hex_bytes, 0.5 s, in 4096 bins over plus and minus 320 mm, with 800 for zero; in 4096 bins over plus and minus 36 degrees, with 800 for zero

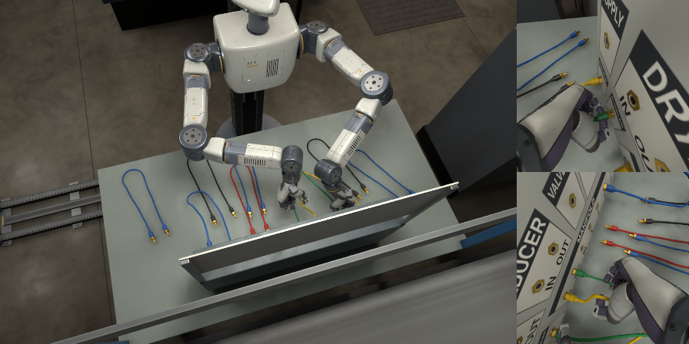R 179 1255 401, 64 71 -29, -76 61 -21, 14, tips 17 26 107, 17 68 108, 6 44 74, -10 40 66, -22 39 60. L 330 1301 376, -15 78 -61, -89 -37 -26, 3, tips 17 -34 106, 18 -57 109, 6 -46 62, -10 -44 55, -22 -42 51. Base. Camera 1350, 2 92 39, 100 -2 0

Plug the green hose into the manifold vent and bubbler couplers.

800800800800800800DB680080080080080080080080080080080080080080080082B80781580181C7F2FFF800800800800800800800800800800800800800800800800800800
